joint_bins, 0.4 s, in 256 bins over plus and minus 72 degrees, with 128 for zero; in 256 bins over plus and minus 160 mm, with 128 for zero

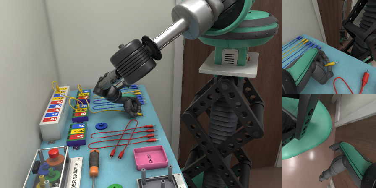R joints -3 21 -68 34 20 -20 51, -21 -271 450, -68 -6 -73, 73 -6 -68, 96, tips 15 -12 123, 21 106 124, 4 106 125, -13 107 122, -28 104 102. L joints 51 50 -86 85 115 -62 -64, 311 155 796, -45 -1 -89, -3 100 0, 1, tips 18 -35 105, 19 -57 107, 7 -44 68, -10 -40 60, -21 -40 54. Torso joints 349. Base. Camera -103 953 1319, 40 -81 -42, -90 -43 -3

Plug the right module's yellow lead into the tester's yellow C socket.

128 128 128 128 128 128 128 255 128 128 128 128 128 128 128 128 128 128 128 128 128 128 128 130 133 129 137 125 130 135 1 129 126 127 129 130 127 128 127 126 128 127 126 128 127 126 128 128 128 128
